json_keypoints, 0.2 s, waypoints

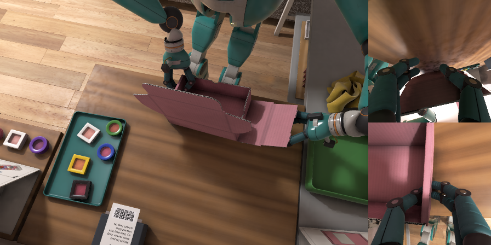R 431 17 29, 41 34 -85, 19 -94 -28, 4, tips 0 -12 144, 12 10 144, -12 8 144. L 431 354 67, 14 -69 -71, 97 -5 24, 40, tips 0 29 145, 12 -28 147, -12 -28 146. Base. Camera 822 241 817, -34 -19 -92, -46 89 -1
{"right": {"points": [381.6, -23.4, 131.0, 428.4, 28.2, 32.5, 432.8, 6.0, 25.9], "thumb": [0.0, -11.7, 143.6], "index": [11.5, 9.5, 144.1], "middle": [-11.5, 8.3, 143.9]}, "left": {"points": [414.7, 436.7, 152.6, 460.3, 352.6, 74.1, 402.3, 355.9, 59.7], "thumb": [0.0, 28.8, 145.2], "index": [11.5, -28.3, 146.5], "middle": [-11.5, -28.0, 146.4]}, "base": [0.0, 0.0, 0.000]}

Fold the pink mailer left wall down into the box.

{"right": {"points": [381.0, -12.6, 124.2, 426.8, 30.2, 21.3, 430.7, 11.1, 17.1], "thumb": [0.0, 7.5, 134.4], "index": [11.5, -3.4, 139.8], "middle": [-11.5, -2.7, 139.8]}, "left": {"points": [417.8, 427.2, 162.8, 464.1, 341.6, 86.5, 407.7, 349.2, 67.3], "thumb": [0.0, 29.6, 146.2], "index": [11.5, -28.2, 146.6], "middle": [-11.5, -28.0, 146.9]}, "base": [-0.2, 0.4, 0.000]}
